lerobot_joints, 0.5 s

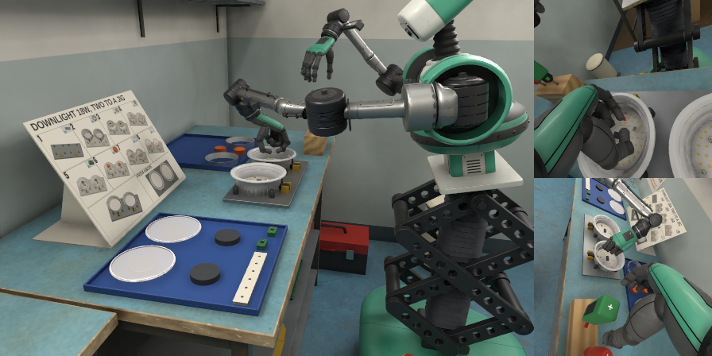R joints 68 67 -15 111 107 -98 -19, 440 -275 1051, 0 0 -100, 49 87 0, 81, tips 15 -2 124, 21 92 125, 4 97 125, -13 97 122, -28 97 106. L joints 95 5 -76 44 110 -106 -99, 543 10 846, -5 8 -100, 81 58 0, 5, tips 17 -33 106, 18 -61 108, 7 -44 74, -10 -40 66, -21 -39 60. Torso joints 160. Base. Camera 279 1168 1229, 22 -91 -36, -97 -24 0
{"right_j1.pos": 67.5, "right_j2.pos": 67.4, "right_j3.pos": -14.7, "right_j4.pos": 111.2, "right_j5.pos": 106.8, "right_j6.pos": -98.3, "right_j7.pos": -18.5, "right_grip.pos": 85, "right_thumb_x.pos": 15.1, "right_thumb_y.pos": -2.0, "right_thumb_z.pos": 124.2, "right_index_x.pos": 20.7, "right_index_y.pos": 91.6, "right_index_z.pos": 125.1, "right_middle_x.pos": 3.8, "right_middle_y.pos": 96.6, "right_middle_z.pos": 125.3, "right_ring_x.pos": -12.6, "right_ring_y.pos": 97.1, "right_ring_z.pos": 121.6, "right_little_x.pos": -27.7, "right_little_y.pos": 97.5, "right_little_z.pos": 105.9, "left_j1.pos": 95.0, "left_j2.pos": 5.4, "left_j3.pos": -76.3, "left_j4.pos": 44.0, "left_j5.pos": 109.8, "left_j6.pos": -106.5, "left_j7.pos": -99.2, "left_grip.pos": 5, "left_thumb_x.pos": 17.2, "left_thumb_y.pos": -32.6, "left_thumb_z.pos": 106.2, "left_index_x.pos": 18.2, "left_index_y.pos": -61.2, "left_index_z.pos": 107.7, "left_middle_x.pos": 6.6, "left_middle_y.pos": -43.6, "left_middle_z.pos": 74.0, "left_ring_x.pos": -9.7, "left_ring_y.pos": -39.9, "left_ring_z.pos": 66.2, "left_little_x.pos": -21.0, "left_little_y.pos": -39.4, "left_little_z.pos": 59.5, "t1.pos": 160.4, "forward.pos": 0.0, "left.pos": 0.0, "turn_left.pos": 0.0}

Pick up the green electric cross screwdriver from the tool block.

{"right_j1.pos": 64.3, "right_j2.pos": 67.7, "right_j3.pos": -14.2, "right_j4.pos": 112.0, "right_j5.pos": 106.7, "right_j6.pos": -96.4, "right_j7.pos": -21.6, "right_grip.pos": 64, "right_thumb_x.pos": 15.0, "right_thumb_y.pos": 13.0, "right_thumb_z.pos": 124.1, "right_index_x.pos": 20.6, "right_index_y.pos": 85.7, "right_index_z.pos": 125.2, "right_middle_x.pos": 4.9, "right_middle_y.pos": 88.0, "right_middle_z.pos": 125.3, "right_ring_x.pos": -12.6, "right_ring_y.pos": 87.1, "right_ring_z.pos": 121.7, "right_little_x.pos": -27.8, "right_little_y.pos": 89.2, "right_little_z.pos": 109.0, "left_j1.pos": 92.7, "left_j2.pos": 23.5, "left_j3.pos": -73.4, "left_j4.pos": 62.9, "left_j5.pos": 111.8, "left_j6.pos": -96.8, "left_j7.pos": -80.7, "left_grip.pos": 6, "left_thumb_x.pos": 17.3, "left_thumb_y.pos": -32.5, "left_thumb_z.pos": 106.3, "left_index_x.pos": 18.2, "left_index_y.pos": -61.1, "left_index_z.pos": 107.6, "left_middle_x.pos": 6.6, "left_middle_y.pos": -43.7, "left_middle_z.pos": 74.2, "left_ring_x.pos": -9.8, "left_ring_y.pos": -39.8, "left_ring_z.pos": 65.6, "left_little_x.pos": -21.6, "left_little_y.pos": -39.0, "left_little_z.pos": 59.6, "t1.pos": 160.6, "forward.pos": 0.0, "left.pos": -0.1, "turn_left.pos": 0.0}
